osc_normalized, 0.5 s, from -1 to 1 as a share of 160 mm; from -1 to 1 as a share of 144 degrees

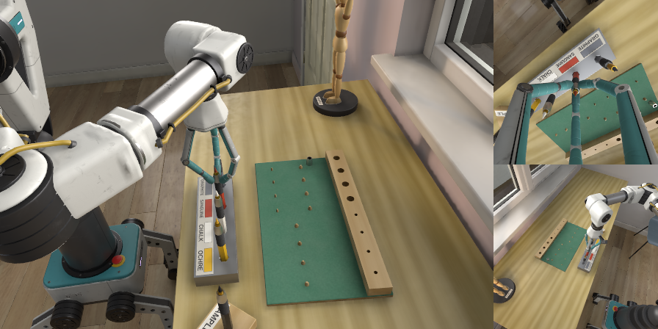R 465 -233 865, 0 0 -100, 93 36 0, 11, tips 0 -12 198, 10 6 199, -11 6 198. Base. Camera 499 -843 1411, 4 76 -65, 99 -12 -8

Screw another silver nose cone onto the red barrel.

[0.004, -0.002, -0.006, 0.000, -0.002, -0.411, 1.00, 0.000, 0.027, -0.012, -0.032, -0.018, -0.019, 0.043, -0.022, -0.023, 0.000, 0.000, 0.000]
